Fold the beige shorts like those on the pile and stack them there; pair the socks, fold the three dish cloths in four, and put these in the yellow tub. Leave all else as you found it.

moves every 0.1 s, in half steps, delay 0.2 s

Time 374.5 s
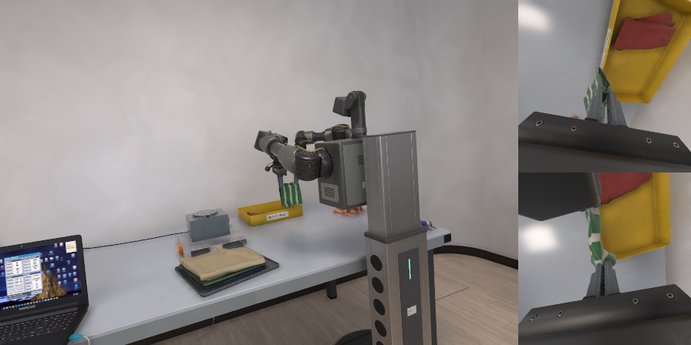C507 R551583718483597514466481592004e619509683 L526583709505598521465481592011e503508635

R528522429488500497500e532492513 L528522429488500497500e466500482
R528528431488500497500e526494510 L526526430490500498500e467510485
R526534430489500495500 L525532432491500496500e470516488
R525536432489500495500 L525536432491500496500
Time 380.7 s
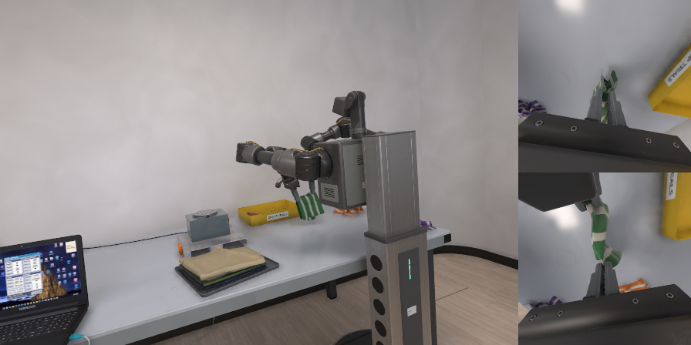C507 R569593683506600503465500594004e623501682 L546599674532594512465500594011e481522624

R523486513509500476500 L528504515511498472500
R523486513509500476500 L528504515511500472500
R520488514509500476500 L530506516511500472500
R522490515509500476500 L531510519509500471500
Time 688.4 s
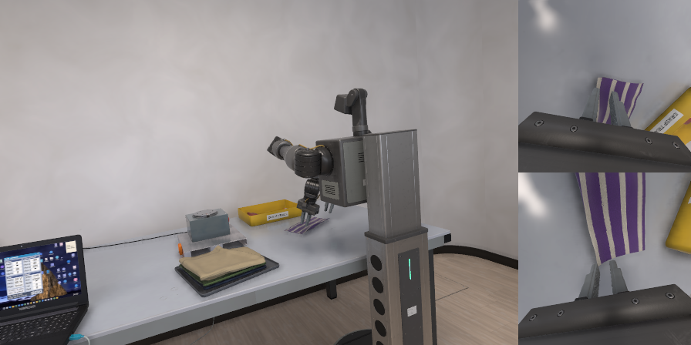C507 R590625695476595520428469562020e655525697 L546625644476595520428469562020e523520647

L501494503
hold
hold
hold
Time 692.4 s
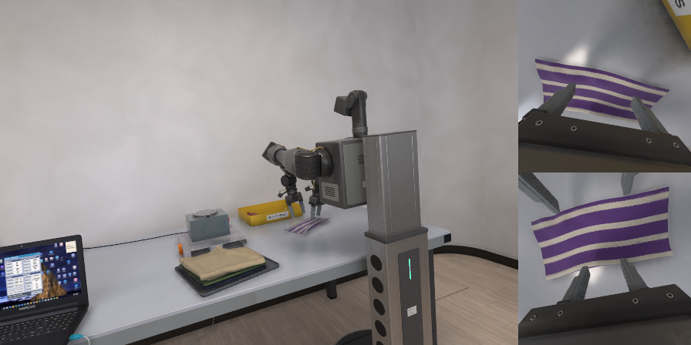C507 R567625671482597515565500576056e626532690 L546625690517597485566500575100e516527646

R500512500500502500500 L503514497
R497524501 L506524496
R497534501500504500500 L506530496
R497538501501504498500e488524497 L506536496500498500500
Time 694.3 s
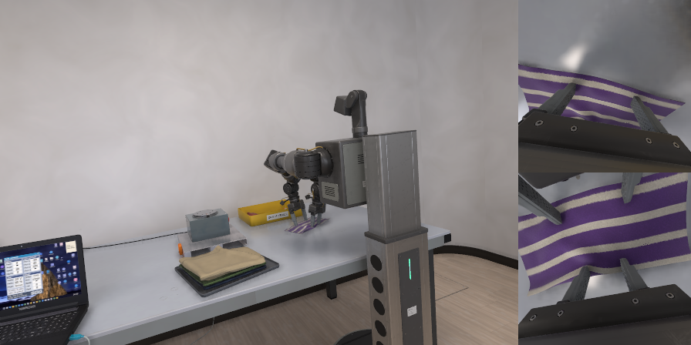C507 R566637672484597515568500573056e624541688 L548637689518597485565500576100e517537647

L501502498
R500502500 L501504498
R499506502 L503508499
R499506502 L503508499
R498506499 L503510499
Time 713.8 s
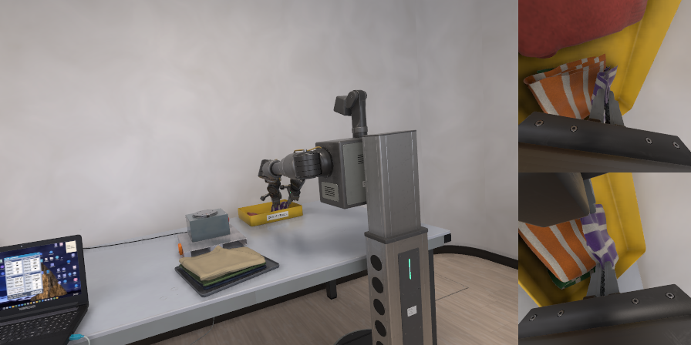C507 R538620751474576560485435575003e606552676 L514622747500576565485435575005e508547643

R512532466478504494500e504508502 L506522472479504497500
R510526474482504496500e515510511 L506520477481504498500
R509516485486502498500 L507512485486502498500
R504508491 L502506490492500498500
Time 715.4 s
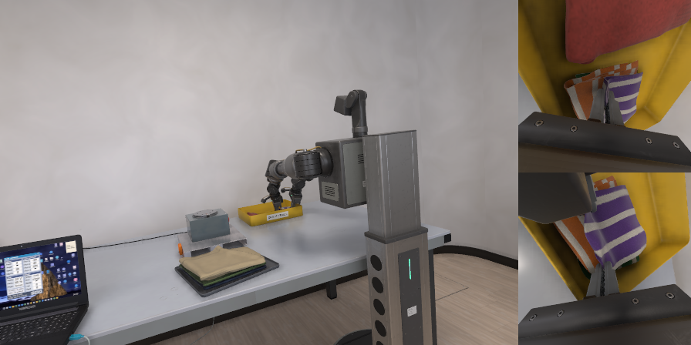C507 R541629742479588542486455588003e605555674 L516631738505589546485455588005e517550646

Re504504502
hold
hold
hold
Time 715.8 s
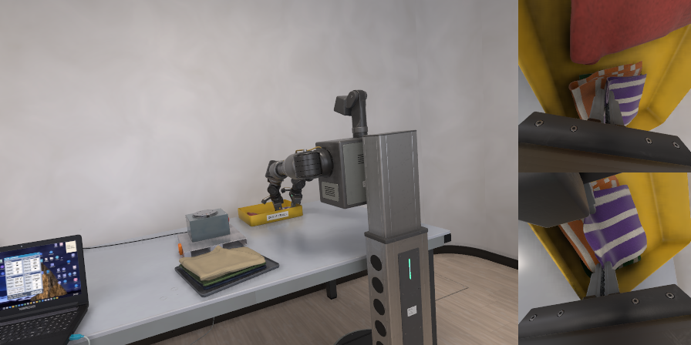C507 R541628741479589541486456588003e607557675 L517632737505589545485456588005e517550646

R501498498497498501515 L499500497498498499513
R501498498497496501500e506500505 L500496496497496501500
Re507506503
hold
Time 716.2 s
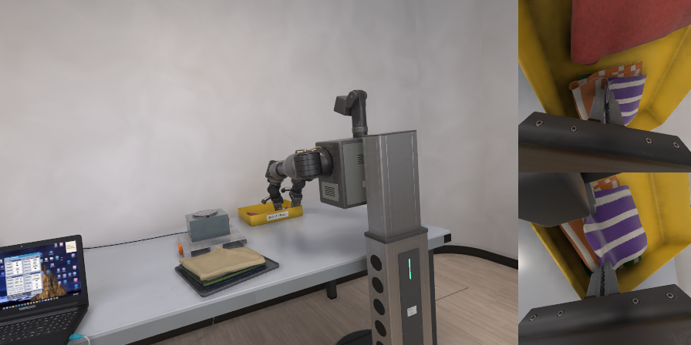C507 R541628741478589540485456589003e607557675 L517632737505589545484456589005e517550646

R500498500
hold
hold
hold
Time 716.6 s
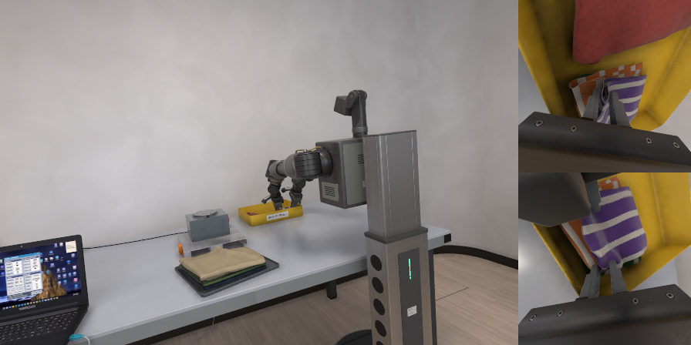C507 R541628741478589540484457589018e608558675 L517632736504590544484457589018e517550646

hold
R502492496 L501492498501500498500
R503484493501498498500 L503482493503498499500
R505476489501494498500 L504470486503496499500
R504470486501492498500 L507464479500492500500e459460490
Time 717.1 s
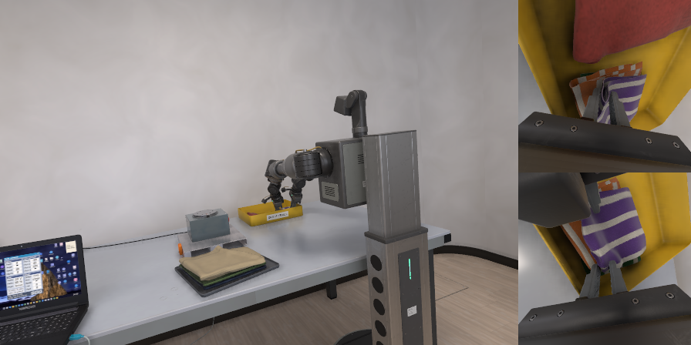C507 R541627741478589540484457589018e608558676 L517631736504589545484457589018e516549646

R507466485500492500500 L506462477500492500500e462456491
R505464485497492501500 L509464476498494499500
R507466485496496500500 L509466476496496498500
R506466483493498497500 L509466476495498497500
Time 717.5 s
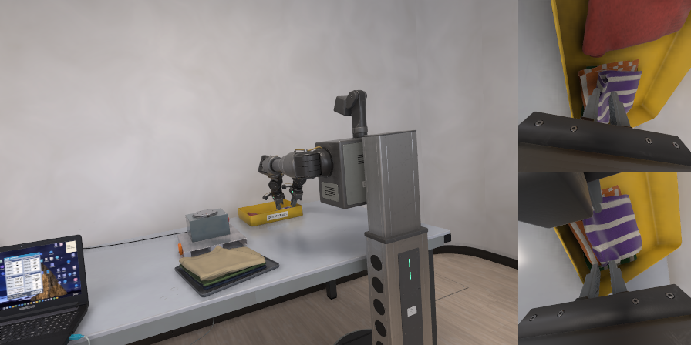C507 R542621738477589539479456587018e613558679 L518624732502589546479456587018e508542643

R506466483491498496500 L506464477490498498500
R505466485488496497500 L506462478488498497500
R508466488486494496500 L507460479486496496500
R510466489486494498500 L507460481485494495500
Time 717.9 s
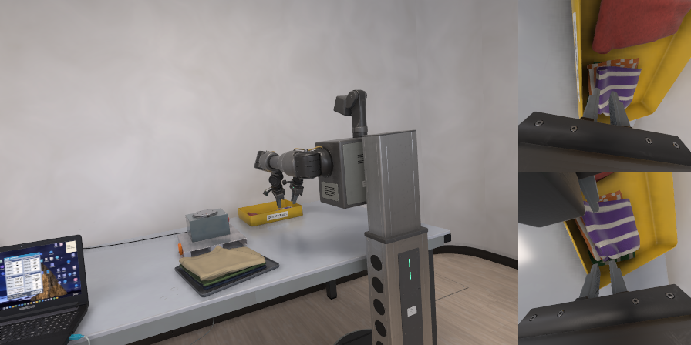C507 R543614735477591534477461589018e614555681 L519617728502591541477460589018e503535642

R509466486486494498500 L505460480484494497500
R509466486485496495500 L503462479484494497500
R509464485485496495500e473436483 L505460480485494495500
R509466480485496495500e484446486 L505462480485496495500
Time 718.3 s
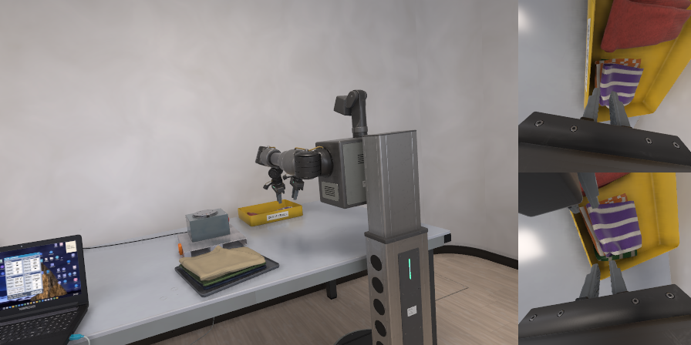C507 R545608733478595524472470591018e611546681 L521609724504595532473470591018e506529642

R509474485489496495500e492462494 L503468484488496497500
R508482488493496497500e493472497 L502478490492498498500
R503492493496498498500e499488497 L501488494
hold
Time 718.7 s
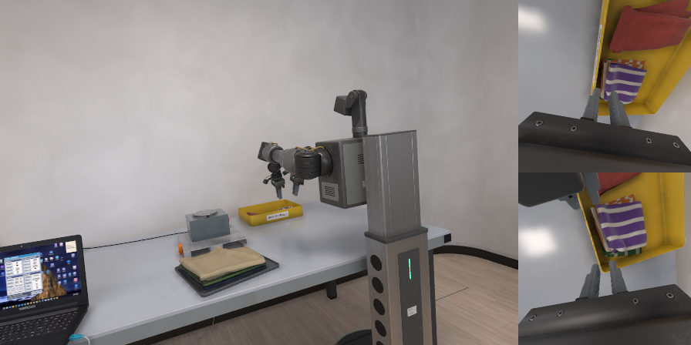C507 R547601729481597514469480593018e607534678 L522601720506597523469479593018e510523643

hold
hold
hold
R497506507502500501482 L500508509503500499482
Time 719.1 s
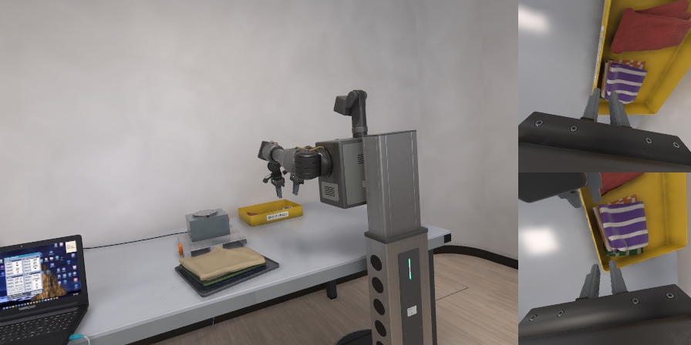C507 R547601729481597514468481593018e607533678 L521601720506597523469480593018e510523643

R491514514503498503500e506520505 L499518517504498500500
R485524522506496505500e511540510 L495528524507498499500
R482530529508496506500e514554509 L496534531510498498500
R479534530509496509500e514560504 L496536533512498499500
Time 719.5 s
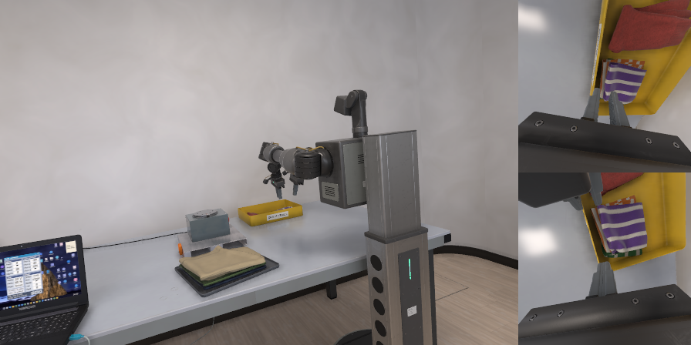C507 R546603730480597515468479592000e607535678 L521603722506597524468479592010e510525644

R481534526509496509500e512556503 L496538531513498500500
R481536526511496510500e511556501 L496536531513498500500
R481538526513498510500e508552497 L499540530514500498500
R482540525513498510500e508548497 L499540530516502499500
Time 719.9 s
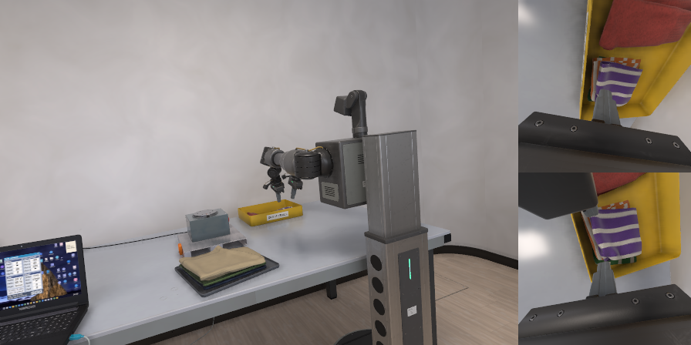C507 R542610736474595520466472590000e610545679 L520611728506594532467472590000e512531645

R483542523513498510500e505546494 L498542528515502500500
R486544516509498509500 L500542520513502500500
R492544507507498508500 L502544510511502501500
R498546499 L500546500
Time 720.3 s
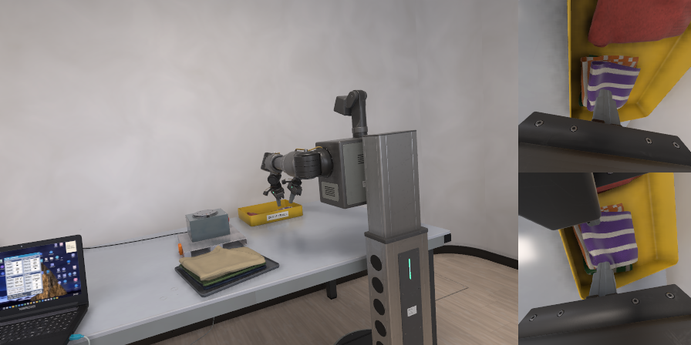C507 R539618741468591527467463587000e611554679 L520619734507591541468463587000e512538645

R501546494499500502500 L503546493501500498500
R503536493496500498500 L504536491496500498500
R502524490496500498500e498512495 L505526489495500497500
R502512492 L503510493
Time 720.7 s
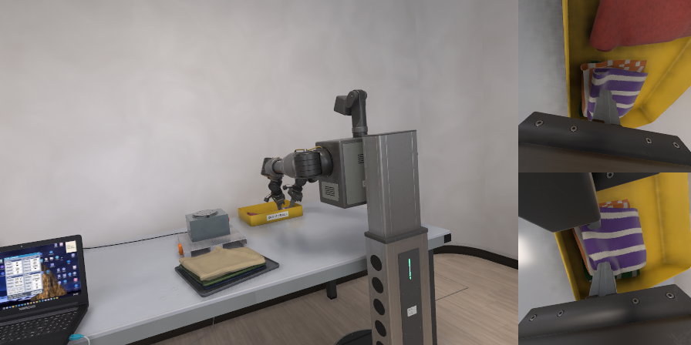C507 R538627740465590527468461586000e612561677 L520628734508590544468461586000e511545644

R504506495498502499500
hold
L500500500
hold
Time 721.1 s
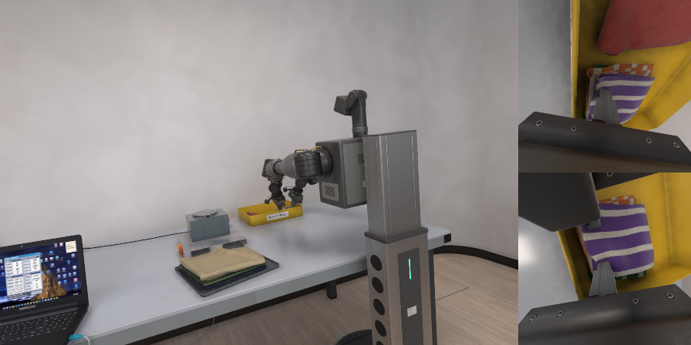C507 R539629739466590526468463587000e611562677 L521630733509590542467463587000e512547644

R500500500
L502502501
hold
R499502502 L500502500
L499502502
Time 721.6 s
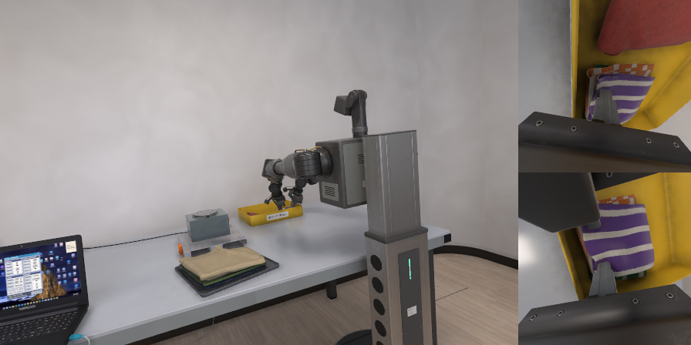C507 R539629739466590526468463587000e611562677 L521630733509590542467463587000e512547645

R498500499 L499504502
hold
L500502500
R500502500
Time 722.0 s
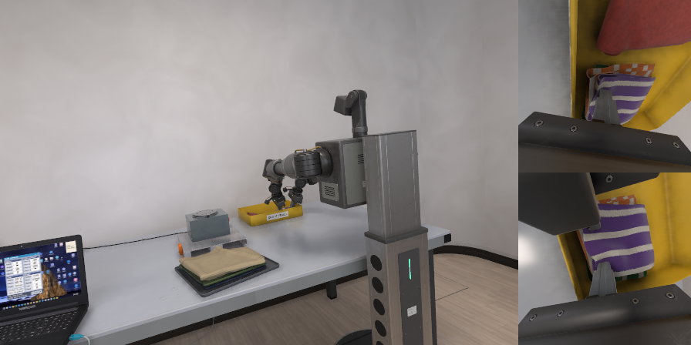C507 R538630739466590526468463587000e611561676 L521631733509590542467463587000e513548645

hold
hold
R502500501
L502500501
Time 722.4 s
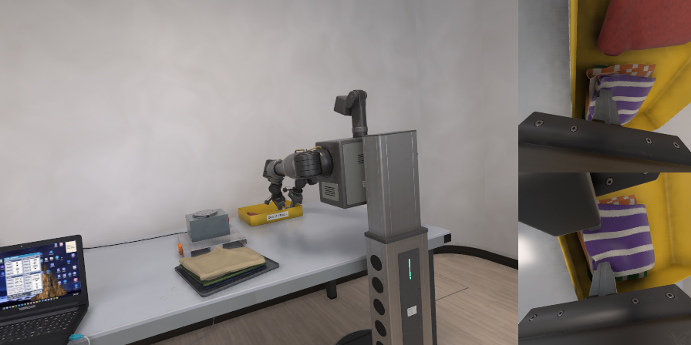C507 R538630739466590526468463587000e611561676 L521631733509590542467463587000e513548645

hold
hold
hold
hold
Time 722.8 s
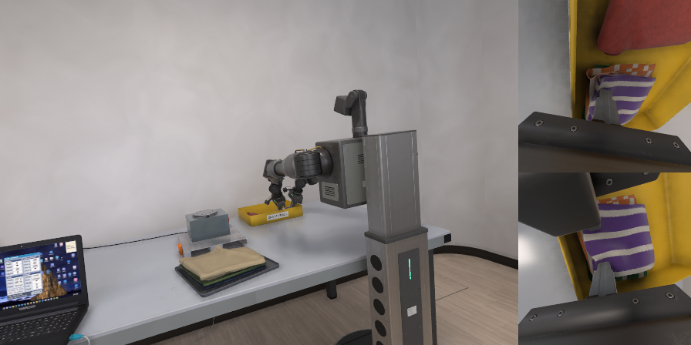C507 R539630739466590526468463587000e611562676 L521631733509590542467463587000e513548645

L500502500
R500502500 L499504502
hold
R497502501 L501502503
L501502503
L502504501
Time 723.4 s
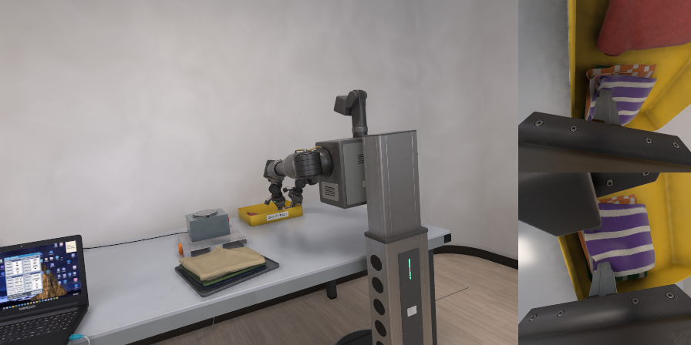C507 R539630739466590526468463587000e611561676 L521632733509590542467463587000e514549645

R502502501
hold
L499502502
R500502500
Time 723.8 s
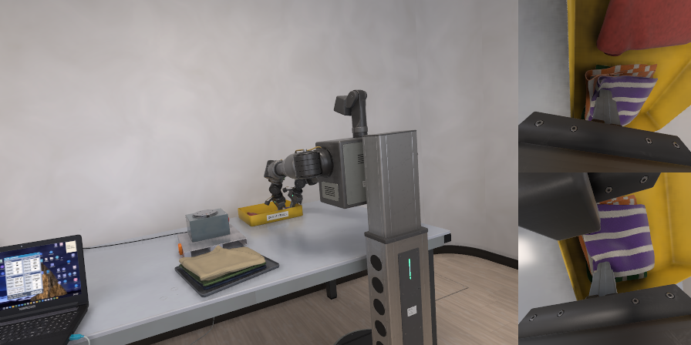C507 R538630740466590526468463587000e610561676 L521632734509590542467463587000e515549645

hold
R498502499
hold
hold
